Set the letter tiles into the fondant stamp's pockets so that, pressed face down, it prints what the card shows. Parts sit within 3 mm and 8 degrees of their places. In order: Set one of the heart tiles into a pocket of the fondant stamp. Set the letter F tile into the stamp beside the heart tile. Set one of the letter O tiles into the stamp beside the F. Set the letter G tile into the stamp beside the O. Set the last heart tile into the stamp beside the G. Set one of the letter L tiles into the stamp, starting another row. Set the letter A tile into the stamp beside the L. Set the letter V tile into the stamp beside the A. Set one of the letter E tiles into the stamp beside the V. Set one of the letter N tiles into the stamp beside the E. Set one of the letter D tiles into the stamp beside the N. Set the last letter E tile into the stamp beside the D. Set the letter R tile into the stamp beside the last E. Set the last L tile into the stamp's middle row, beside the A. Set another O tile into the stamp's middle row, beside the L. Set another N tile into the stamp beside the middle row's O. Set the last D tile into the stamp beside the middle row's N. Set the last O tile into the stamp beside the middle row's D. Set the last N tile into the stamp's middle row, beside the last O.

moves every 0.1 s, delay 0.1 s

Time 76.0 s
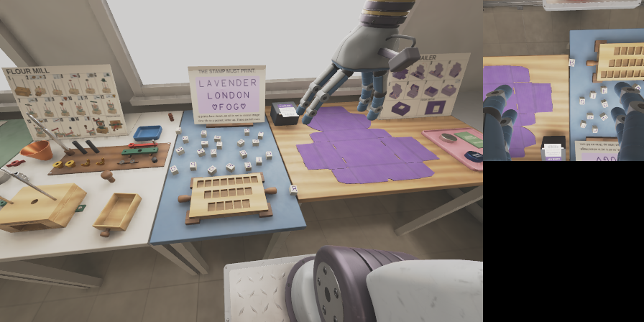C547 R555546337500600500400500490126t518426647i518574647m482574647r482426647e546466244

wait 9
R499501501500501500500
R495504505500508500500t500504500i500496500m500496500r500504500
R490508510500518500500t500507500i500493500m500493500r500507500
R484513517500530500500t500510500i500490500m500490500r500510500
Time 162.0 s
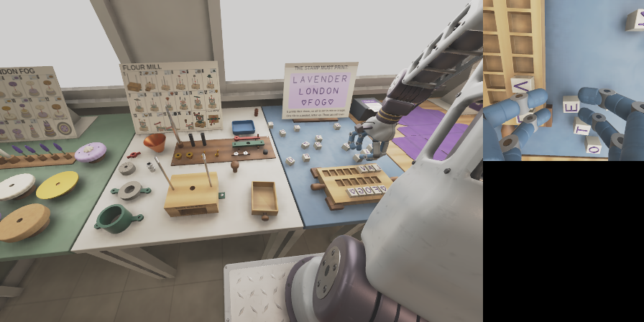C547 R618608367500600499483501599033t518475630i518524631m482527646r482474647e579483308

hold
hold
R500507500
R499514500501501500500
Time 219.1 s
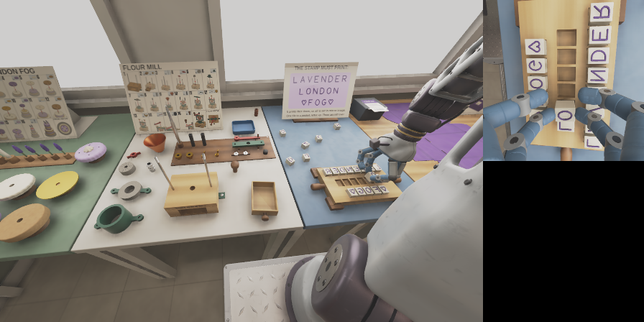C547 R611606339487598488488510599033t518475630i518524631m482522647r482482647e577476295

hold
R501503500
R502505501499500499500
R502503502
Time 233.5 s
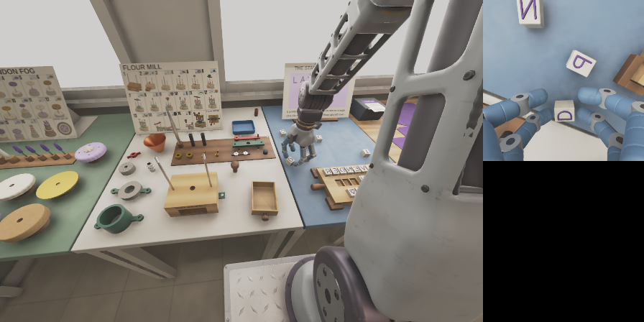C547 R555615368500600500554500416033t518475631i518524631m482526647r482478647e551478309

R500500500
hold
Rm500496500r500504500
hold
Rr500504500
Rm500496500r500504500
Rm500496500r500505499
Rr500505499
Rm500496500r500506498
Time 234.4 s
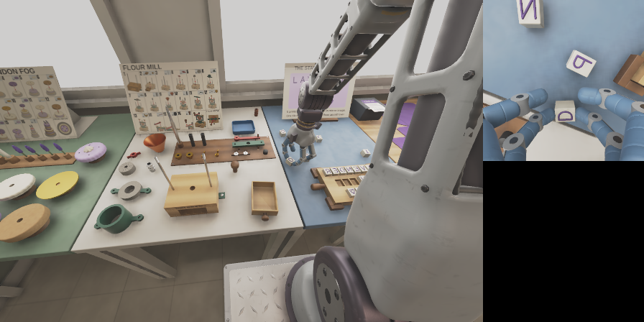C547 R555615368500600500554500416033t518475631i518524631m482523647r482481647e551478309

Rm500495500r500507498
Rm500495499
Rm500493498r500507498
hold
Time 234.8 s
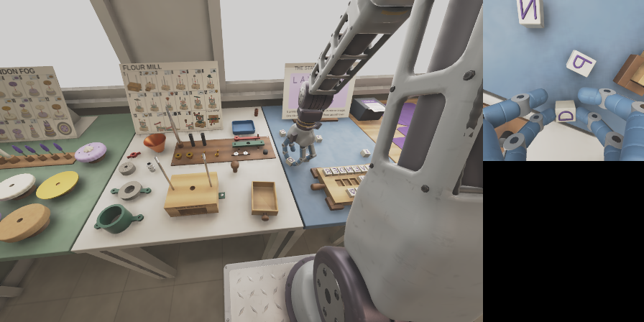C547 R555615368500600500554500416033t518475631i518524631m482523648r482482647e551478309

hold
R500490500
R501479500500498500500
R505473498500491500500
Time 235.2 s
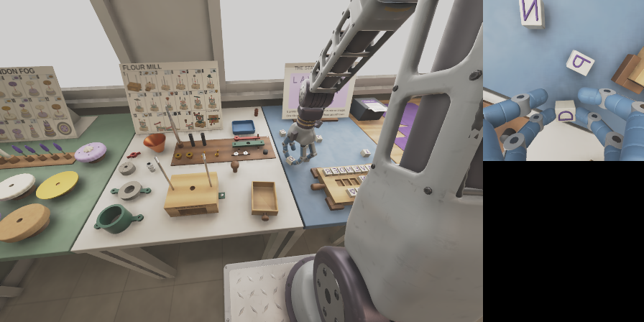C547 R555612368500600500555500416033t518475631i518524631m482522648r482482647e551477308

R511475495500481500500
R518482491500468500500
R523490488500457500500
R526496485500451501500
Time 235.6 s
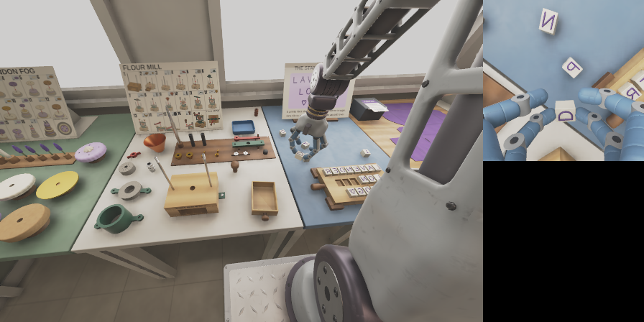C547 R561603365500600500581500442033t518475630i518524631m482522648r482482647e552473300

R526499483499449501500
R526500482499449501500
R525500482500450501500
R525500480500450502500
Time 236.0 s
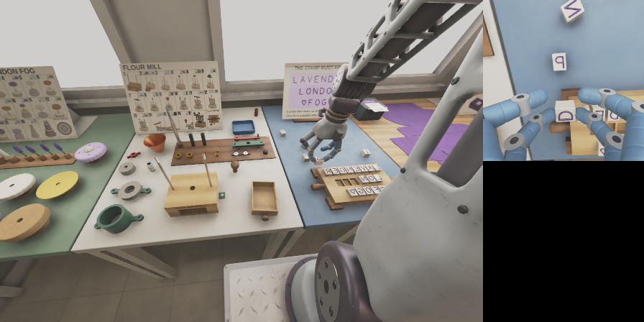C547 R573602358499600499599502514033t518475630i518524631m482522648r482482647e556472295

R526500479499450503500
R527500478499451503500
R527500477499452504500
R527500477499453506500
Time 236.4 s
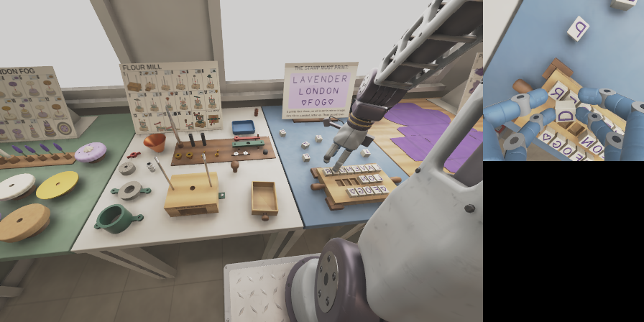C547 R584602348495600496563506577033t518475630i518524631m482522648r482482647e560471291

R527501478500454507500
R525502480500459507500
R519504485500470505500
R512506491500482503500
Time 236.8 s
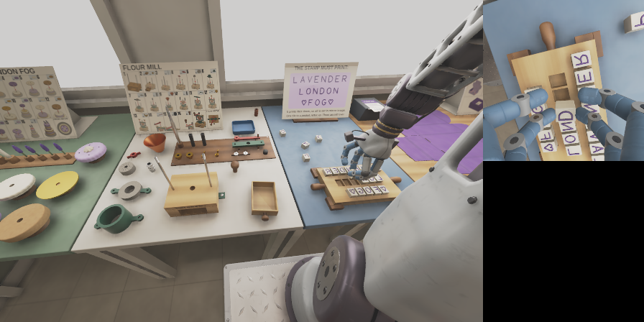C547 R595603339489599491505509599033t518475630i518524631m482522648r482482647e566471289

R505507496499491502500
R502508499
R500505501500500499500
hold
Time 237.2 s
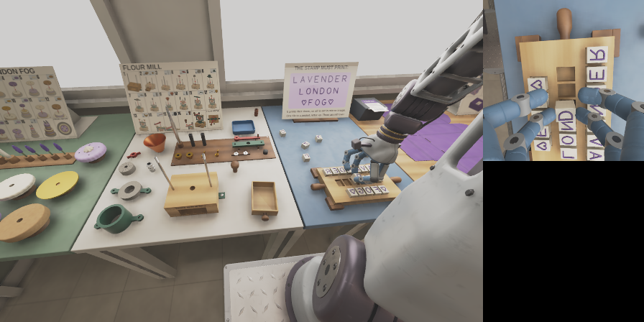C547 R597606337487599489492510599033t518475630i518524631m482522648r482482647e569473292

R500500500
hold
hold
R501501500500499501500
R502502500
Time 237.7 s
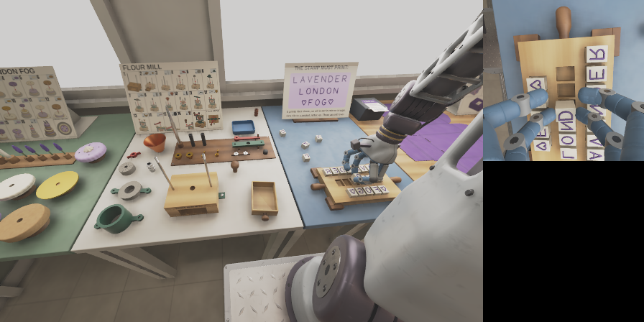C547 R597606337488599490493509599033t518475630i518524631m482522648r482482647e569473292

R502503501501499501500
R501504501
R501503501500500500500
R501501502
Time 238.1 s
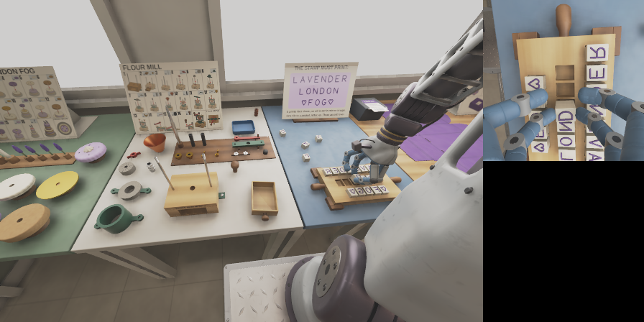C547 R598607337487599490491508599033t518475630i518524631m482522648r482482647e571473293

R500501501501500498500
R499503499503500497500
R498504498505500495500
R497504497507500493500
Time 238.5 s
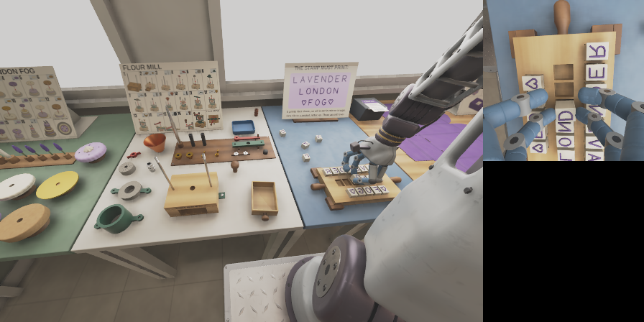C547 R598608338489599492492507599033t518475630i518524631m482522648r482482647e570473292

R497503497507500492500
R498502498505500494500
R499501499503500497500
R500500500
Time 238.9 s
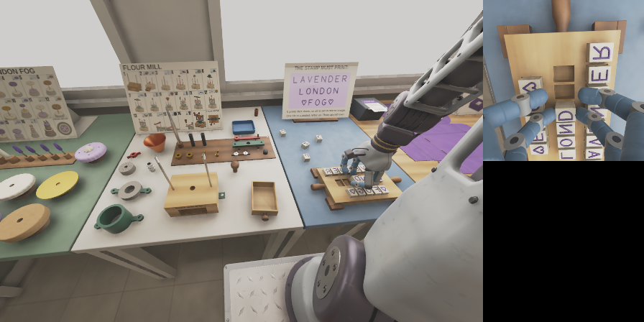C547 R597610337499600501492499600033t518475630i518524631m482522648r482482647e567471288

hold
hold
Rm500504500r500496500
hold
hold
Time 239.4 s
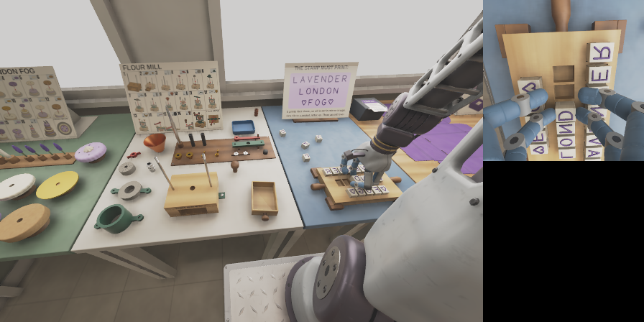C547 R597610337500600502492498600033t518475630i518524631m482523648r482482647e566471288

Rm500504500r500497500
Rr500499500
Rr500498500
Rm500504500
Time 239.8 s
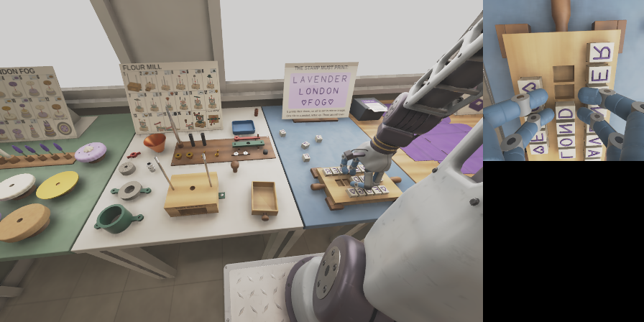C547 R597610337500600502492498600033t518475630i518524631m482526647r482479647e566471288

Rm500505500r500498501
hold
Rm500506501
Rm500505501
Rm500503501
R500499500
R500491500m500502501
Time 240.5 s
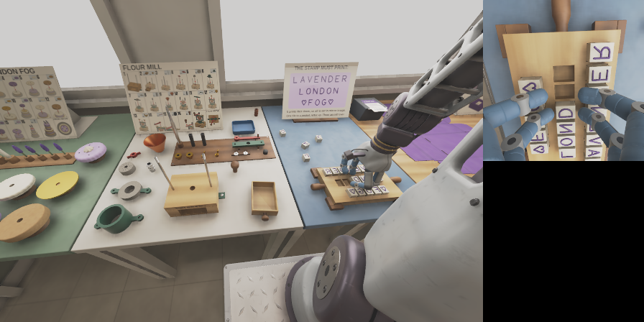C547 R597609337500600502492498600033t518475630i518524631m482527647r482479647e566471288

R499484502m500501501r500499500
R494487509m500499500
R487494519499499500500r500500499
R478499532499498500500m500499499
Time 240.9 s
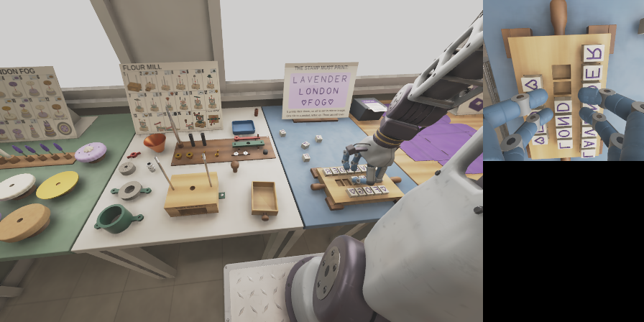C547 R596605339500600502492498600033t518475631i518524631m482529648r482477647e564470285

R471500542500497500500
R467500548500497500500
R465500551500497501500
R464500552500497501500
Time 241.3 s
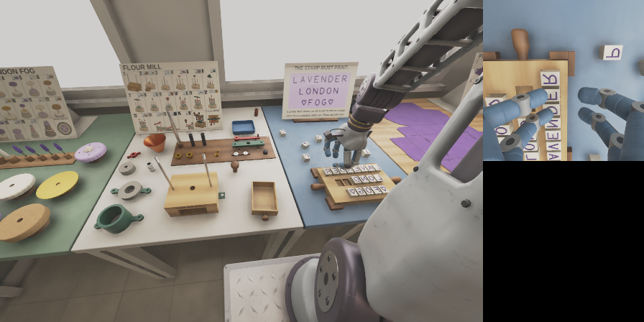C547 R584604356501600501488499599033t518475630i518524631m482528647r482478647e561472294

R465500552500498500500
R465500553500497500500
R464500553500497501500
R464500552500497501500
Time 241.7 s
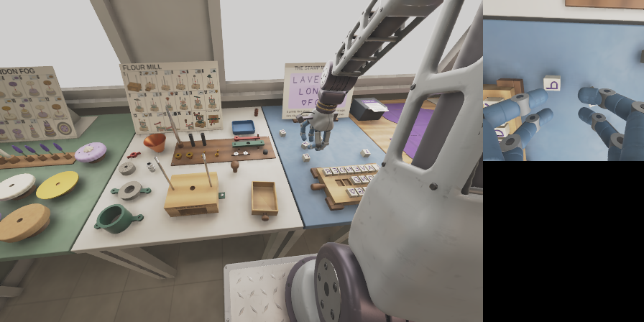C547 R569604379501600500484500599033t518475630i518524631m482528647r482477647e556478309

R465501551501497500500
R468504548501497500500
R472507542
R479510530500499501500
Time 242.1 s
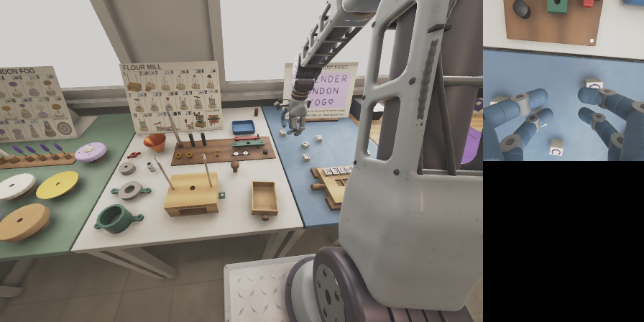C547 R554605401501600500480500598033t518475630i518524631m482528647r482477647e550487324

R487509519500499501500
R494506510
hold
hold
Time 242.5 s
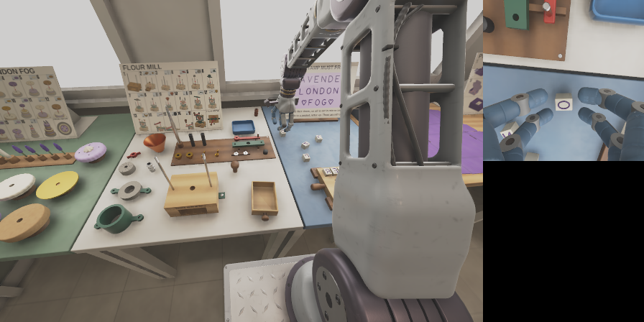C547 R548609410500600499478501598033t518475630i518524631m482528647r482477647e547494331

hold
R501506499
R502512498
R501514498
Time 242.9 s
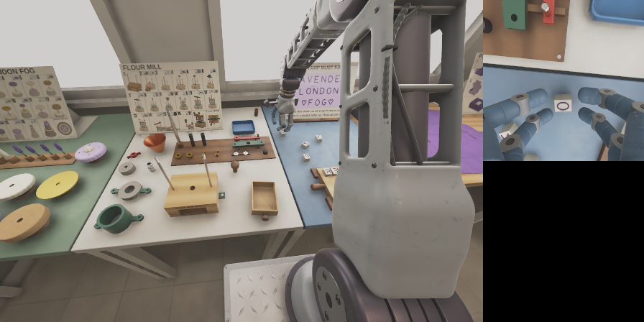C547 R548609410500600500478500598033t518475630i518524631m482528647r482477647e547494332

R500511499
R500508500
R500504500
R500502500
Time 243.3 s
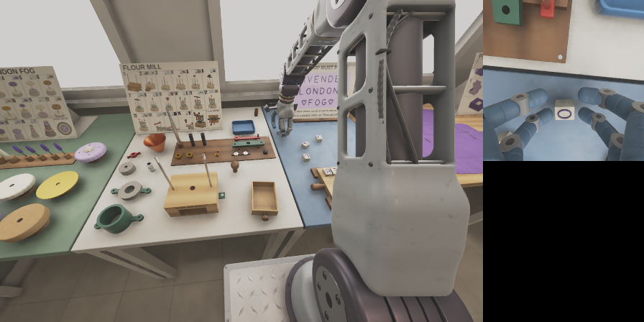C547 R548614410500600500478500598033t518475630i518524631m482528647r482477647e547496333

hold
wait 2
Rm500496500r500504500
hold
Rm500496500
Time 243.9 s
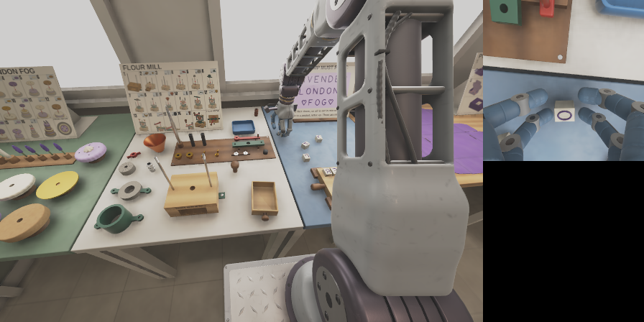C547 R548615410500600500478500598033t518475630i518524631m482527647r482478647e547496334

Rm500496500r500504500
Rm500496500
Rm500495500r500503500
Rr500505499
Rm500494499r500506499
Rm500493498r500506498
Rr500507498
hold
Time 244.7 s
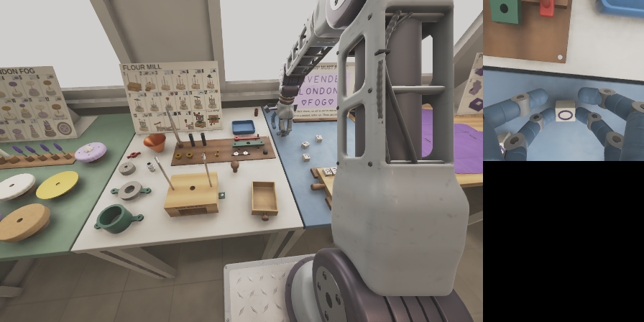C547 R548615410500600500478500598033t518475631i518524631m482522647r482482647e547496334

hold
R500489499
R501479498
R506473490
R513475478500501500500
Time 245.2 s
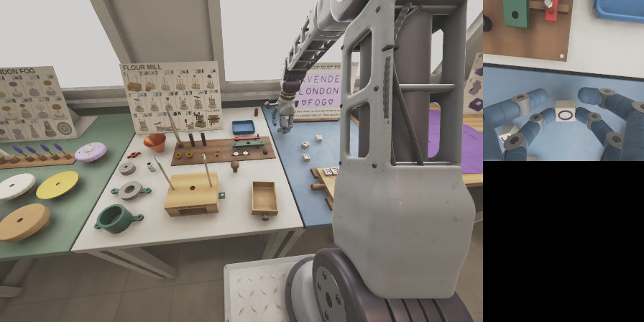C547 R548609409500600500478500598033t518475630i518524631m482522647r482482647e547494331

R523481462500502500500
R530491450500503500500
R534496443499503500500
R536499440498503501500
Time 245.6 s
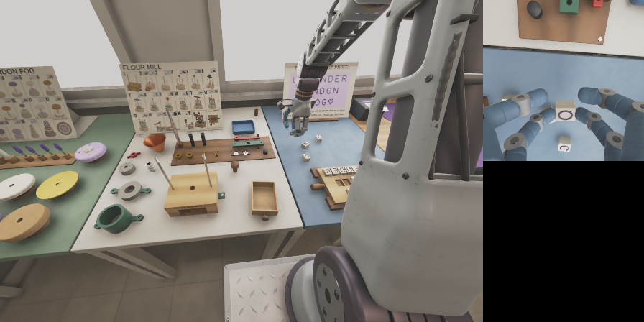C547 R559602391500600501482499598033t518475630i518524631m482522647r482482647e551483318

R536500439498503502500
R536499439497503502500
R537499439496503503500
R537500440495503504500
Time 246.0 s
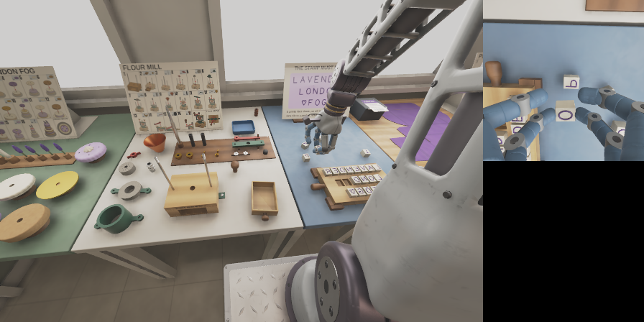C547 R574602364496600498486502599033t518475630i518524631m482522647r482482647e558475301

R534501445494503504500
R530503452494502504500
R522504464495501504500
R514505477496501503500
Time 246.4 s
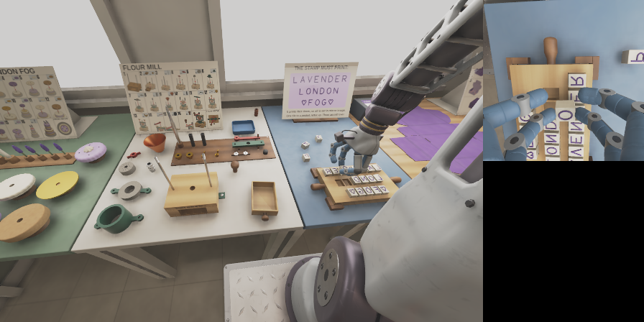C547 R588603341489599491489508599033t518475630i518524631m482522647r482482647e563471290

R507507490
R503509498
R500506500
hold
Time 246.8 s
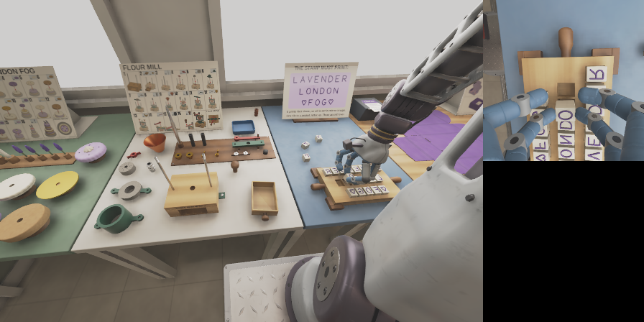C547 R590606337487598489490510599033t518475630i518524631m482522647r482482647e567472291

hold
hold
R501501501499500500500
R502502501
R502503501
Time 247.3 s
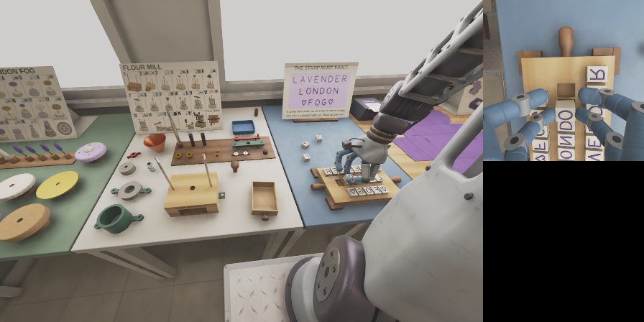C547 R591606337487598488490511599033t518475630i518524631m482522647r482482647e567472292

R501503500
R501502501
R502501502
R501502502501499499500
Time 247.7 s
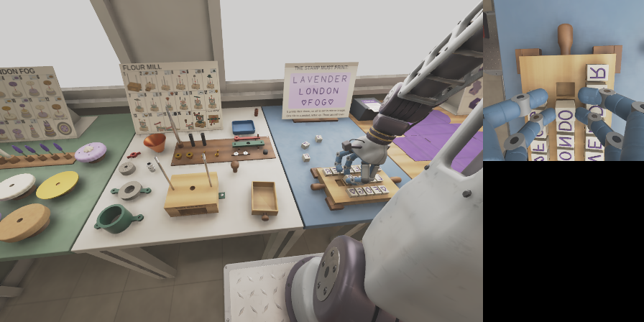C547 R591607337487598488490511599033t518475630i518524631m482522647r482482647e568473293

R499503500503499498500
R498504498505500495500
R497505497506500493500
R497504498507500493500
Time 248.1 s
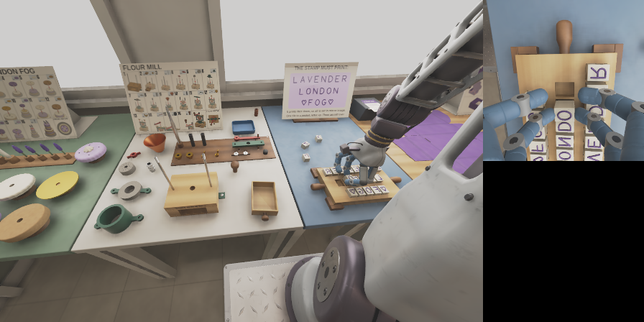C547 R591608337493599493490507599033t518475630i518524631m482521647r482481647e567472291

R498504498506500494500
hold
R500501500501500499500
R500500500
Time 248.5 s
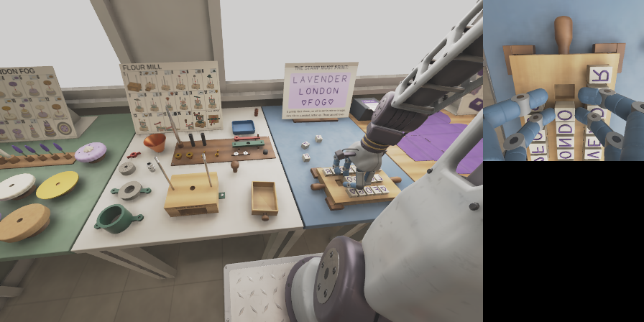C547 R590610337499600499490501599033t518475630i518524631m482522647r482481647e564470288

hold
Rm500504500r500496500
hold
hold
